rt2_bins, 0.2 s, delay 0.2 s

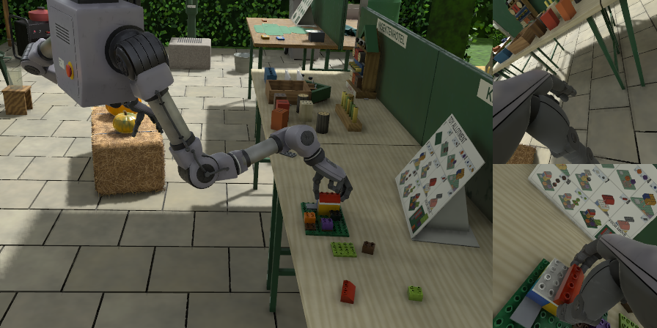R 575 -380 66, 0 0 -100, 85 -52 1, 60, tips 15 10 124, 24 85 125, 5 84 125, -12 43 56, -28 40 51. L 344 483 25, 0 0 -100, -100 0 0, 96, tips 15 12 123, 26 -105 124, 5 -106 125, -16 -106 122, -40 -102 103. Base. Camera -470 -1468 819, 51 76 -40, 84 -54 4

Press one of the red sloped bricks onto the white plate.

0 128 128 128 128 128 128 76 128 124 128 128 132 128 128 132 128 128 128 129 128 128 128 128 128 128 128 128 128 0 128 128 128 128 128 128 128 128 128 128 128 128 128 128 128 128 128 128
